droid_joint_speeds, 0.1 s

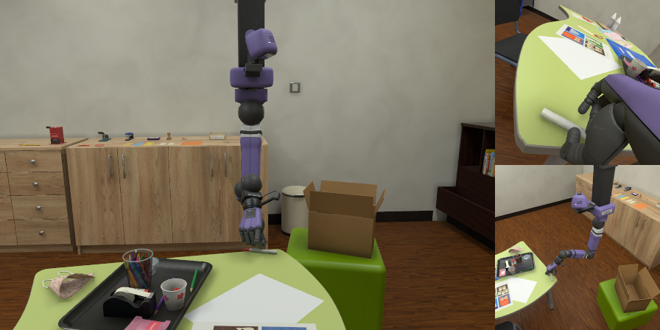R joints 8 4 117 -25 -74 38, 508 6 676, 18 21 -96, 96 -26 12, 9, tips 18 28 104, 18 67 105, 6 36 87, -8 31 78, -18 32 70. Torso joints 43. Base. Camera 1642 -82 1187, -98 4 -20, 4 100 -1

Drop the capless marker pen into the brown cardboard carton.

[0.23, 0.17, -0.20, -1.15, -0.07, 0.96, 0.91, 0.000, 0.000, 0.000, 0.000, 0.000, 0.000, 0.000, 0.000, 0.000, 0.000, 0.000, 0.000, 0.000, 0.000, 0.000, 0.000, 0.000, 0.000, 0.00]
